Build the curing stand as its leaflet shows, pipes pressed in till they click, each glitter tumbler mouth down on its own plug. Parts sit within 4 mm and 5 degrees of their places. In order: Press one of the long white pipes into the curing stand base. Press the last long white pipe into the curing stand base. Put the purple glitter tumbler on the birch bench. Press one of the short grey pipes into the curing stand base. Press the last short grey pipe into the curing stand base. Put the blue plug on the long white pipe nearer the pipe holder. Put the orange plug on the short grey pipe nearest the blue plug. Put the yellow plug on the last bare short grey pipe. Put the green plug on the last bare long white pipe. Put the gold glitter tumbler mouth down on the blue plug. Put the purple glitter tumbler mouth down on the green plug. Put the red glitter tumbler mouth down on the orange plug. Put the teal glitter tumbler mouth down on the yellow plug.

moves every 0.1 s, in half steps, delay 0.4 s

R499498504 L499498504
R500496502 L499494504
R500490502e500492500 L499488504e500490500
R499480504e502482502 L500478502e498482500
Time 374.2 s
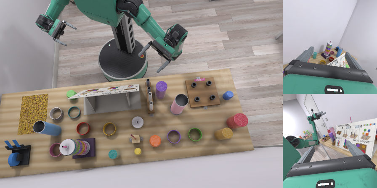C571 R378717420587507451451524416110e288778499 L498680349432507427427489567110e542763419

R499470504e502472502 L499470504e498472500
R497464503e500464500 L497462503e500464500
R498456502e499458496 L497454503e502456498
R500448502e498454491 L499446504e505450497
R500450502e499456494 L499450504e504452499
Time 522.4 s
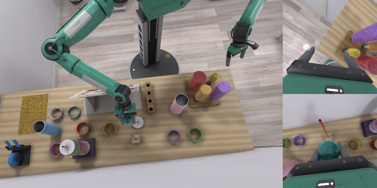C571 R473741294507586449401500486054e389668364 L641744388521592467417499444102e669687490

R570492581502484499500 L510516508500496500500
R572492580502484499500
R576492580500484500500
R579490573500482500500 L498498501
R586490569500482500500e567540460
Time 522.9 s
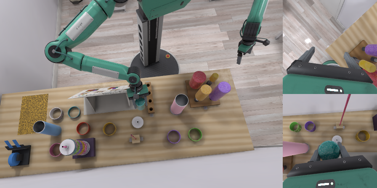C571 R489739315514585450404500473054e391671362 L654749394525593473428500431102e670682496

R588490565500482500500e578540458
R590490559500480500500e584540461
R590490557502480499500e588538463
R592490553502480499500e595534466
R595488546500480500500e601530469
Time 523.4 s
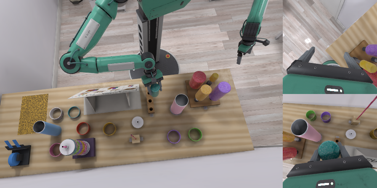C571 R514736337522586453410500456054e409684351 L654749394525593473428500431102e670682496

R599488541500480500500e603526473
R600488538500478500500e604520477
R600488534500478500500e600512482
R601488529501480497500e600506486
R602488523501478497500
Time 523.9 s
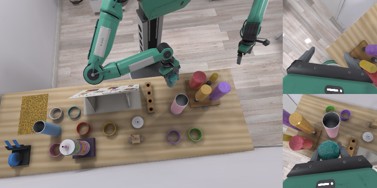C571 R541734351531586459420500440054e436693342 L654749394525593473428500431102e670682496

R602488519500478500500
R603486513499480498500
R596486510501480497500
R571488507501484497500
R544492505500490500500
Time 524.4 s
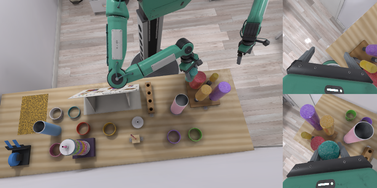C571 R567732357538586466433500426054e458695339 L654749394525593473428500431102e670682496

R520496502
hold
hold
hold
hold
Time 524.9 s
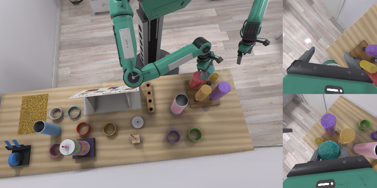C571 R588729359542586472444500417054e479693339 L654749394525593473428500431102e670682496

hold
R496498500
L496496500
R496498500
R496498500
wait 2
R514498508
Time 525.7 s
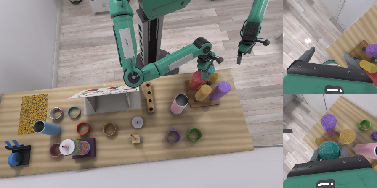C571 R588730359542586472444500417054e479693339 L654749394525593473428500431102e670682496

R533498515
R557500523e561496514
R574504527e577496520
R572516528
R560528524
